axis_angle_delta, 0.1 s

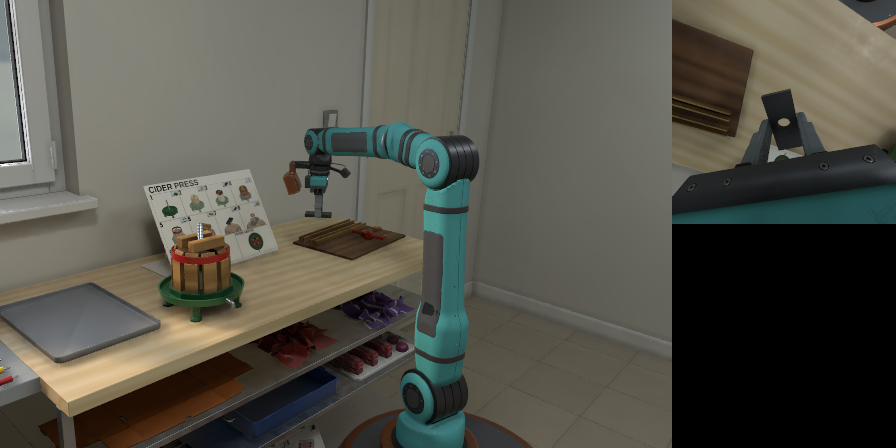R 632 -86 179, 0 0 -100, -69 72 0, 36. Base. Camera -733 1117 671, 70 -66 -28, -68 -74 4

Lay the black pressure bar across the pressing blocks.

position: -0.9 7.3 1.9; rotation: 0.08 -0.02 -1.00 6.0; gripper: 2.6
base: 0.0 0.0 0.0
